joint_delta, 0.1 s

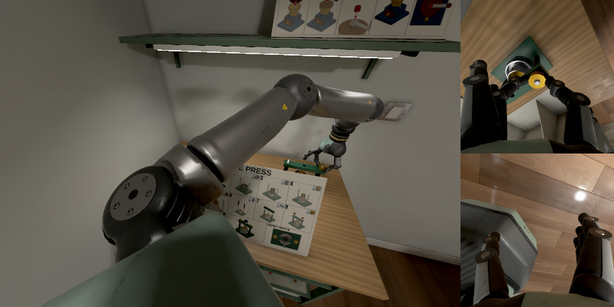R joints -22 18 -29 43 5 -15 148, 67 -351 375, 9 -12 -99, -43 -90 7, 126, tips 0 -75 145, 23 74 147, 0 74 147, -23 74 147. L joints 109 12 -140 49 -64 44 -145, 707 258 1010, 1 -1 -100, -5 -100 1, 24, tips 0 21 145, 23 -86 142, 0 -20 146, -23 -78 145. Torso joints 764. Base. Head 58 41. Camera 100 71 1499, 41 64 -65, 84 -54 0

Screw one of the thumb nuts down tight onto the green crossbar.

Rt500500500i500500500m500500500r500500500 L511495471514529520419485t500486495i500500500m500519493r500500500 B500500500 E499500
